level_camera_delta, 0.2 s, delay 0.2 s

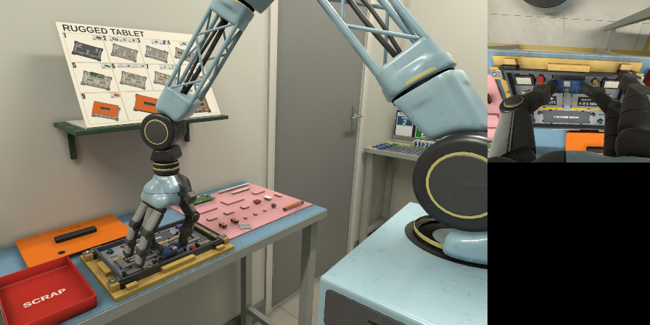R -180 394 740, 0 100 -1, -74 0 -67, 44, tips 0 -35 176, 30 96 176, 0 32 178, -30 94 176. Base. Camera 461, 0 25 97, 100 0 0

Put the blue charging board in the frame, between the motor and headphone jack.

R500503497500500500485t500508498i500500500m500488497r500500500 B500500500
